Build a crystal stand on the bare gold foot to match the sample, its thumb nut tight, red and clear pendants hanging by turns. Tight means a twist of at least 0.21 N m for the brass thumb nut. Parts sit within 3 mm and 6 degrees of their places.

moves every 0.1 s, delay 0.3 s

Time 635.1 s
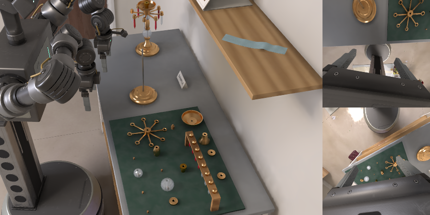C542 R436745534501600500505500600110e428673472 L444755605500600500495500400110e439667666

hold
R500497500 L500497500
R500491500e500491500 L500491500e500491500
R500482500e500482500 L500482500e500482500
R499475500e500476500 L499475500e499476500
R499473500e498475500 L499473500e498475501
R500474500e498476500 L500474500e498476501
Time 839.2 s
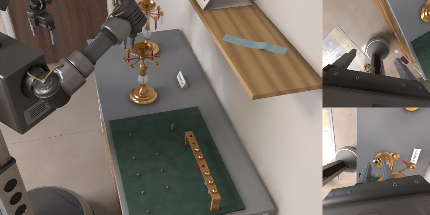C542 R466754641491598515584500554030e474674568 L376736625500600500582500442110e321649653

R536487458503509502500
R541499451504510502500
R542509451504510502500e534509442
R540520454503510502500
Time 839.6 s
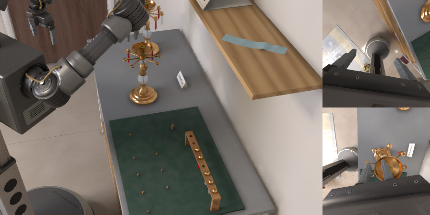C542 R472741633491598517587500549030e478668558 L375736625500600500582500442110e321649653

R539527458503509502500
R537535460502508501500
R537539461502507501500
R535542463502507501500
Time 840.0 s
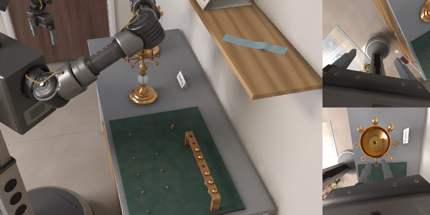C542 R488744613491597524593500536030e491671535 L376736625500600500582500442110e321649653

R534544464502507500500
R533545464502507500500
R533543464502506500500
R534542462502506500500
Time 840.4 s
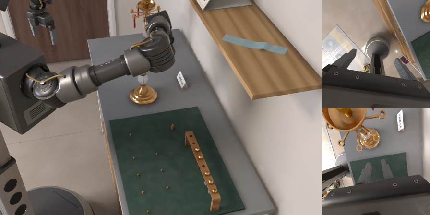C542 R503759598492596528597500526030e500683517 L376736625500600500582500442110e321649653

R534539459502506500500
R534534455501506500500
R535529452501505500503
R535523449501504500500
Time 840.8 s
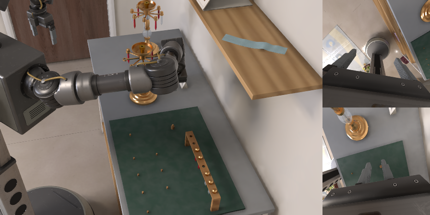C542 R516777583494595531598500518030e503695503 L376736625500600500582500442110e321649653

R533516447501504500500
R532508444e494517464
R530501441500502500500
R526497439500502500500
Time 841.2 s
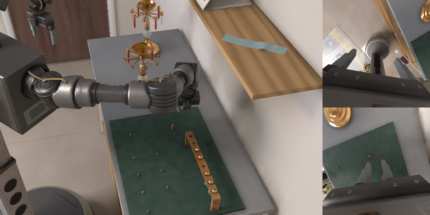C542 R530789564496594534599500511032e502704489 L376736625500600500582500442110e321649653

R522495438
R517495437
R514496436
R511497435
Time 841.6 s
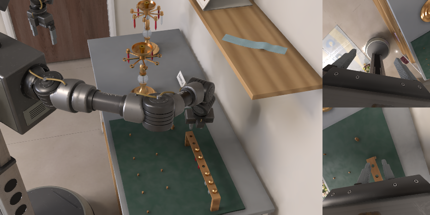C542 R542791540497594534600501507033e499709476 L376736625500600500582500442110e321649653

R509497435500501500500
R506498437
R503498441
R501499453
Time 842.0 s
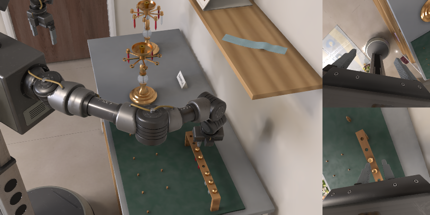C542 R547789514497594535600500507033e494712465 L376736625500600500582500442110e321649653

R500499467
R500499483
R500499494
hold
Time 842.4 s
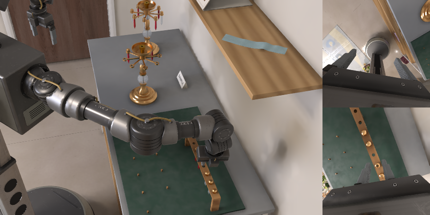C542 R548789490498594535600500506033e490714458 L376736625500600500582500442110e321649653

R500500500
hold
hold
R500509504
R500518507
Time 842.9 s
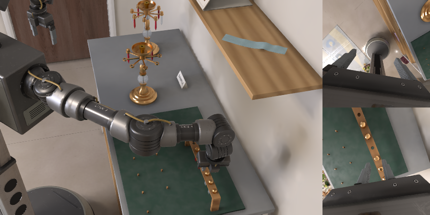C542 R548788485498594535600500506033e490714458 L376736625500600500582500442110e321649653

R500522508
R500520507
R499517506
R499514505
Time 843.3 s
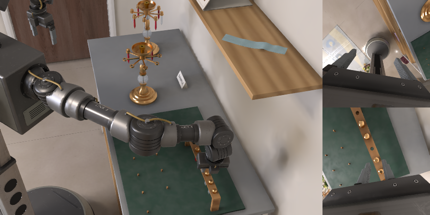C542 R548794488497594534600501506033e490715459 L376736625500600500582500442110e321649653

R499508503
hold
R500500500
hold
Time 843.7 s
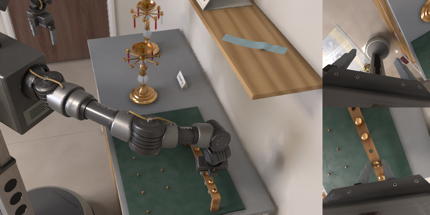C542 R548800490497594534600501506033e491715459 L376736625500600500582500442110e321649653

R500500500500500500467
hold
hold
hold
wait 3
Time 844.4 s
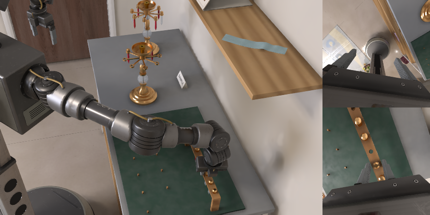C542 R548800490497594535600500506033e491715459 L376736625500600500582500442110e321649653

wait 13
R500499500
hold
Re499499499
Re499499499
Re499499499
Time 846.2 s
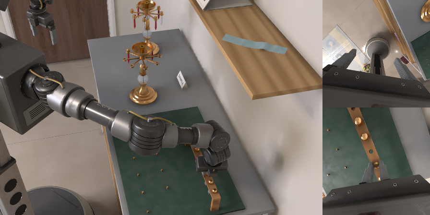C542 R548800490497594535600500506017e491715459 L376736625500600500582500442110e321649653

Re499499499
Re500499499
Re500499499
R500500500499500500500e500499499
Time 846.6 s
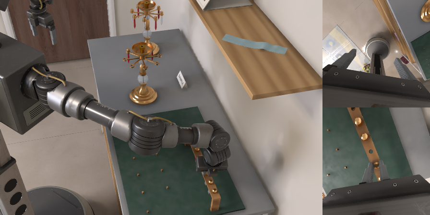C542 R548800490498594535600500506017e491715459 L376736625500600500582500442110e321649653

Re500499499
Re500499499
Re500499499
Re500499499
